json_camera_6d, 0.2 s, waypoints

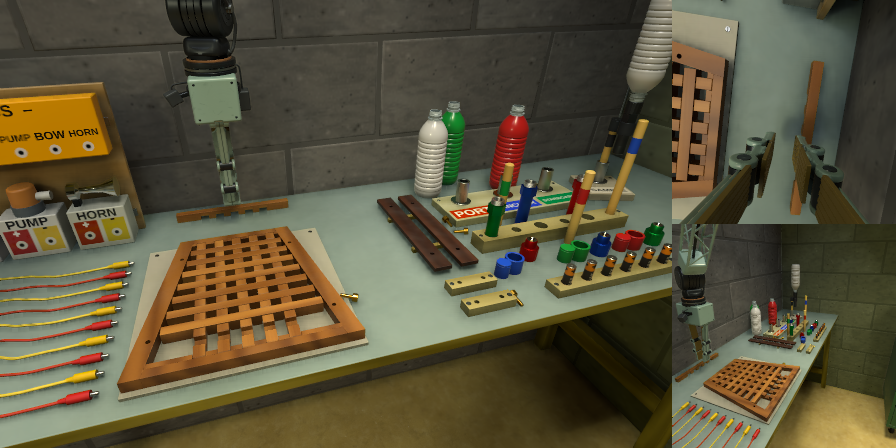R -222 -70 838, 0 84 54, -27 -52 81, 26. Base. Camera 429, -2 -87 -50
{"arm": {"position": [-0.222, -0.070, 0.838], "rotation": [-0.963, 0.145, -0.226, -0.269, -0.519, 0.811], "gripper": 0.026}, "base": [0.000, 0.000, 0.000]}

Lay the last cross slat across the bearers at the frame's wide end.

{"arm": {"position": [-0.229, -0.073, 0.872], "rotation": [-0.963, 0.149, -0.223, -0.269, -0.547, 0.793], "gripper": 0.026}, "base": [0.000, 0.000, 0.000]}
